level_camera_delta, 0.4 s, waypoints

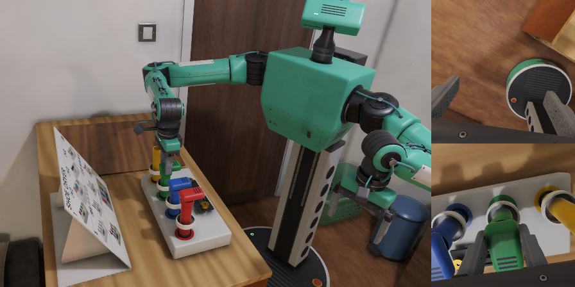R -95 657 974, -1 100 1, -42 -1 91, 40. L 396 553 646, 0 100 0, -70 0 71, 110. Base. Camera 833, 5 49 87, 99 -11 0

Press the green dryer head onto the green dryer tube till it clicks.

R500518501501500499490 L498500499500500500500 B500500500
